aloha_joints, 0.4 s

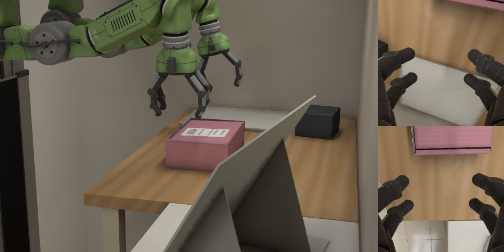R joints 3 -13 92 37 78 -155 68, 508 -175 167, 1 17 -98, 100 1 1, 79, tips 19 -47 147, 18 47 147, -18 47 147, -18 -47 147. L joints -2 -20 85 57 49 -137 61, 531 196 160, 24 4 -97, -96 -14 -24, 66, tips 18 41 147, 18 -41 147, -18 -41 147, -18 41 147. Torso joints 708. Base. Camera 867 -1422 464, -25 93 -25, 97 26 0
[-0.028, -0.354, 1.480, 0.994, 0.861, -2.395, 1.065, 0.52, 0.018, 0.041, 0.147, 0.018, -0.041, 0.147, -0.018, -0.041, 0.147, -0.018, 0.041, 0.147, 0.048, -0.224, 1.607, 0.643, 1.354, -2.713, 1.190, 0.62, 0.019, -0.047, 0.147, 0.018, 0.047, 0.147, -0.018, 0.047, 0.147, -0.018, -0.047, 0.147, 0.708, 0.000, 0.000, 0.000]

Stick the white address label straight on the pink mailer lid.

done
